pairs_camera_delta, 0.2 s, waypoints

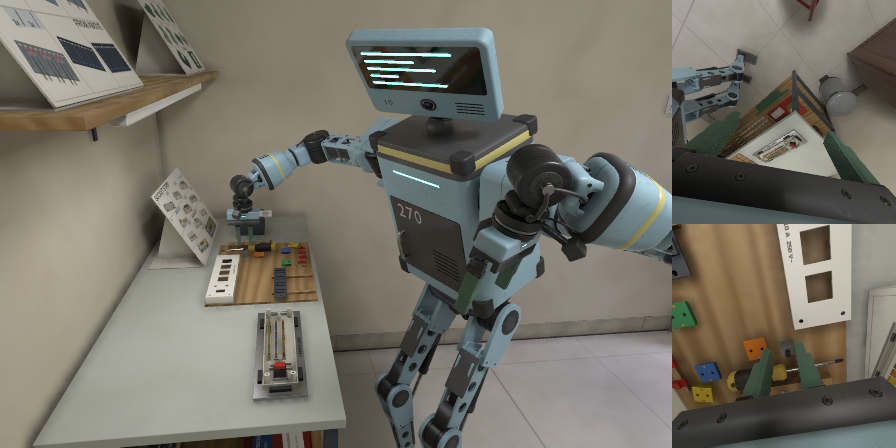R -330 65 1641, -2 94 34, -99 4 -16, 29. L 236 109 723, -18 84 51, -74 23 -63, 110. Base. Camera 715, 2 -94 -35

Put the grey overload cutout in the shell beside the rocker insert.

R: position x=-4 y=-4 z=+10 rotation rx=+0.2 ry=+0.0 rz=+0.1 | L: position x=+0 y=+0 z=+0 | base forward=+0 left=+0 turn_left=+0.0
